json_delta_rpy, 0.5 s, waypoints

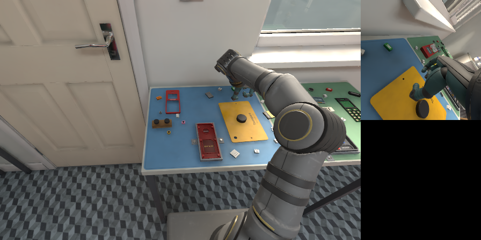R 551 -125 848, -1 0 -100, 26 -96 0, 22, tips 14 15 91, 14 63 91, 5 37 62. Base. Head -3 48. Camera 18 154 1326, 67 -4 -74, -5 -100 0

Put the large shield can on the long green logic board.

{"arm": {"position": {"x": 82.5, "y": 108.6, "z": -17.3}, "rotation": {"roll": -0.1, "pitch": -0.1, "yaw": 6.8}, "thumb": {"thumb_x": 0.0, "thumb_y": 0.1, "thumb_z": 0.0}, "index": {"index_x": -0.4, "index_y": 0.0, "index_z": -0.1}, "middle": {"middle_x": 0.0, "middle_y": 0.0, "middle_z": 0.1}}, "base": {"forward": 0.0, "left": 0.1, "turn_left": 0.0}, "head": {"pan": -0.2, "tilt": 0.0}}
